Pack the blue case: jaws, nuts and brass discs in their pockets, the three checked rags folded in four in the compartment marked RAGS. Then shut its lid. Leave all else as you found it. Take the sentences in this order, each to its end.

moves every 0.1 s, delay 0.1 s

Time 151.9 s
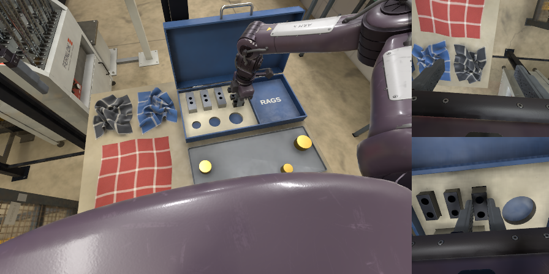C563 R535651366500600500520500402020e578543319 L396573312500600500402500480110e389497236 E489563

R501504499
R500503499
R500503498
R500502498
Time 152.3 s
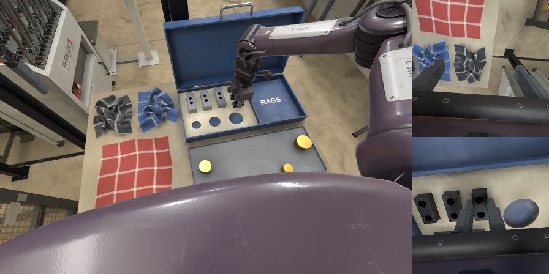C563 R535653366500600500520500402020e578544319 L396573311500600500402500480110e389497236 E489563

R501501499
R501502499
hold
R501499499
hold
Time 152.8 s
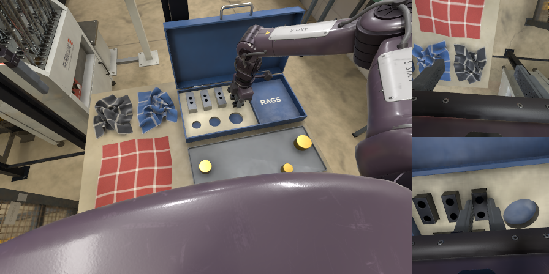C563 R535653367501600500520500402020e578544320 L396573312500600500402500480110e389497237 E489563

hold
hold
hold
hold
R500499499500500500515
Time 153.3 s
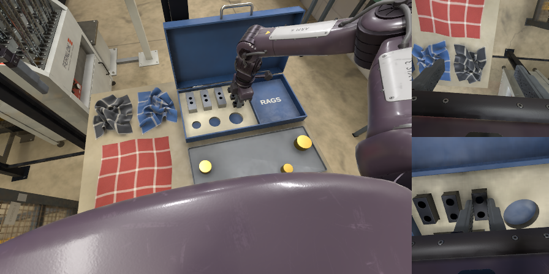C563 R535653367500600500520500402020e578544319 L396573312500600500402500480110e389497236 E489563

R500499499500500501511
hold
hold
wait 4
R501495499
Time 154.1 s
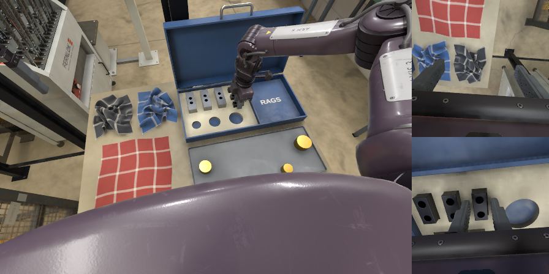C563 R535653367500600500520500402031e578544319 L396573312500600500402500480110e389497236 E489563

R501489498
R501480498
R504474496500501499505
R515476488501504500500
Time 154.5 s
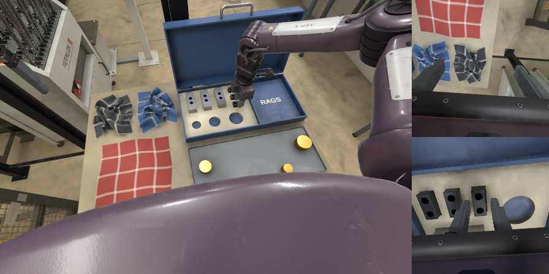C563 R535646366500600500520500402031e581540318 L396573312500600500402500480110e389497236 E489563

R527482479500508500511
R536491473500511500500
R539497471500512500517
R540500470500512500500e534500475
